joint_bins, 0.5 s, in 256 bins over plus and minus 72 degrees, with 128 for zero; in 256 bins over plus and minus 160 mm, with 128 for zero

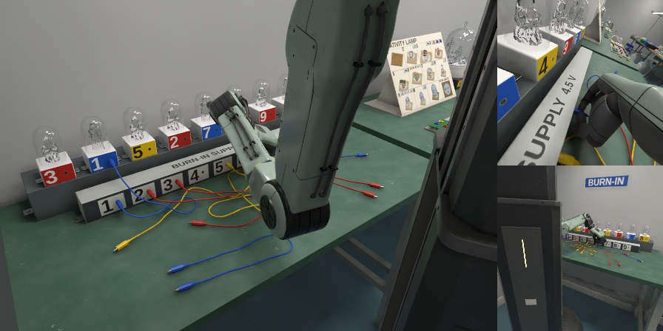R joints 44 4 101 -35 -85 83, 358 -428 25, 21 -15 -97, -58 -82 0, 0, tips 20 44 128, 25 67 131, 8 54 76, -14 52 67. Torso joints 680. Base. Camera 9 427 554, 34 -79 -51, -92 -39 0

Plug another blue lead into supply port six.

129 126 130 128 128 127 0 123 110 138 124 146 141 128 128 128 128 128 128 128 128 128 128
